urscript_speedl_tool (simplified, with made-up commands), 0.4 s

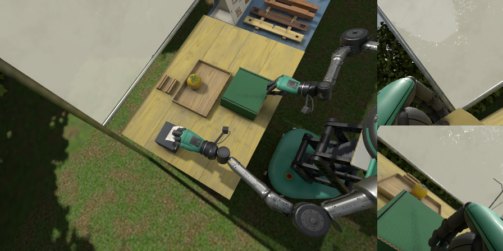R 305 873 464, -37 90 21, -77 -43 47, 0, tips 15 41 124, 24 50 125, 6 50 125, -10 41 60, -21 40 55. L -127 816 250, -66 68 32, 60 74 -31, 0, tips 15 -40 123, 23 -51 124, 6 -52 125, -10 -42 56, -22 -42 51. Base. Camera 1809, -9 94 33, 100 10 0

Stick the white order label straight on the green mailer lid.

right: speedl(in_tool([-0.014, 0.019, 0.006, 0.04, 0.04, -0.15]), a=5)
right: rq_move(255)
right: set_thumb([0.000, 0.000, 0.000])
right: set_index([0.000, 0.000, 0.000])
right: set_middle([0.000, 0.000, 0.000])
right: set_ring([0.000, 0.000, 0.000])
right: set_little([0.000, 0.000, 0.000])
left: speedl(in_tool([0.037, 0.014, -0.015, 0.05, 0.01, -0.01]), a=5)
left: rq_move(255)
left: set_thumb([0.000, 0.000, 0.000])
left: set_index([0.000, 0.000, 0.000])
left: set_middle([0.000, 0.000, 0.000])
left: set_ring([0.000, 0.000, 0.000])
left: set_little([0.000, 0.000, 0.000])
set_base([0.000, 0.000, 0.000])
